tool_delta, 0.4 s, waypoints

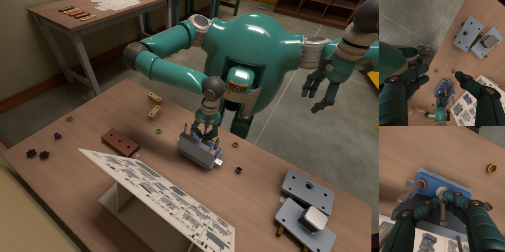R 91 580 455, -1 100 0, 99 1 -14, 5, tips 0 -12 144, 12 10 146, -12 10 146. L 390 349 423, 0 100 1, -14 1 -99, 50, tips 0 34 146, 12 -33 147, -12 -33 146. Base. Camera 682, 4 75 66, 100 -6 0

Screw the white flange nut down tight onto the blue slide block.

R500500500500500487509t500495500i500505500m500505500 L499500500500500499499t500499500i500501499m500501500 B501500500
